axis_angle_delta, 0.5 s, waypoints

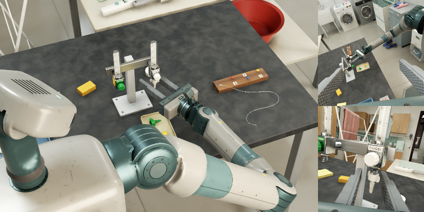R 605 -481 135, 95 30 0, 30 -95 0, 42. L 467 60 584, -21 -83 -51, -95 31 -11, 128. Camera -565 27 1329, 63 -29 -72, -43 -90 -1

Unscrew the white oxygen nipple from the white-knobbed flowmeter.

right position: -1.2 0.8 0.3; rotation: 0.00 0.00 1.00 41.0
left position: 0.0 -0.1 0.0; rotation: -0.29 -0.57 -0.76 0.1
